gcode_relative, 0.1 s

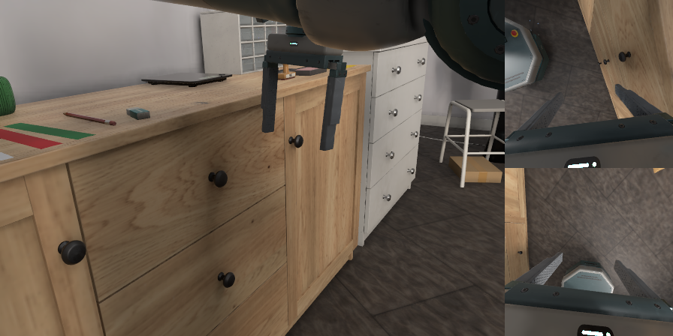R 587 66 235, 0 0 -100, 0 -100 0, 128. L 380 570 180, -7 8 -99, 21 98 6, 128. Camera -197 236 355, 75 57 -33, 59 -81 -5

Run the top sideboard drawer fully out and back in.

T2 G91 G1 X-4.4 Y4.7 Z-6.4 A0.6 B1.0 C-2.4 S128.0
